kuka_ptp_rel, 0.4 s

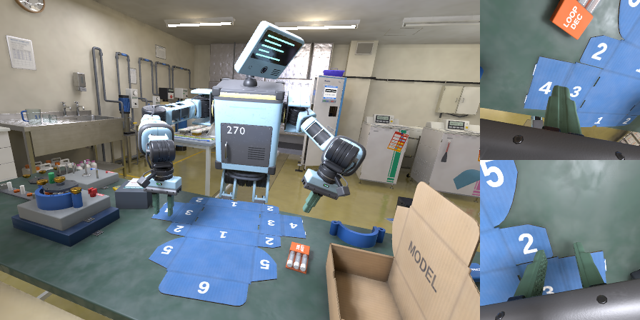R joints 97 25 -98 62 89 -78 37, 597 -206 61, 0 -1 -100, 0 -100 1, 37. L joints 72 32 -40 70 73 -105 33, 554 266 113, -12 -33 -94, 14 -94 31, 0. Torso joints 487. Base. Camera 1256 126 449, -96 -12 -27, -14 99 6

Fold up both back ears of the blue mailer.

R: PTP_REL {A1 -2.87, A2 -1.49, A3 -0.01, A4 -2.96, A5 -1.20, A6 2.12, A7 -1.16}
R: GRIP(0.0)
L: PTP_REL {A1 3.62, A2 -9.96, A3 -11.99, A4 -6.21, A5 -16.47, A6 6.31, A7 -1.38}
